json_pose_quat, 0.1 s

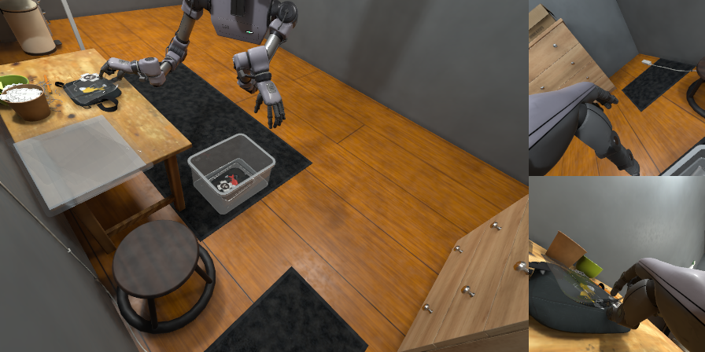R 428 -544 544, 33 -66 -68, 30 -61 73, 9, tips 15 29 124, 22 64 125, 5 43 74, -11 40 66, -27 38 59. L 559 253 633, 8 0 -100, -67 -74 -5, 96, tips 15 12 123, 26 -105 124, 5 -106 125, -16 -106 122, -40 -102 103. Base. Camera 1409 354 1249, -66 -4 -75, -21 97 13
{"right": {"position": [0.428, -0.544, 0.544], "rotation": [0.389, 0.893, 0.206, 0.092], "gripper": 0.009, "thumb": [0.015, 0.029, 0.124], "index": [0.022, 0.064, 0.125], "middle": [0.005, 0.043, 0.074], "ring": [-0.011, 0.040, 0.066], "little": [-0.027, 0.038, 0.059]}, "left": {"position": [0.559, 0.253, 0.633], "rotation": [0.015, -0.931, 0.362, -0.035], "gripper": 0.096, "thumb": [0.015, 0.012, 0.123], "index": [0.026, -0.105, 0.124], "middle": [0.005, -0.106, 0.125], "ring": [-0.016, -0.106, 0.122], "little": [-0.040, -0.102, 0.103]}, "base": [0.000, 0.000, 0.000]}

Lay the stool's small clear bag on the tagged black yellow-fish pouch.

{"right": {"position": [0.423, -0.539, 0.544], "gripper": 0.014, "thumb": [0.015, 0.025, 0.124], "index": [0.022, 0.068, 0.125], "ring": [-0.011, 0.041, 0.067]}}
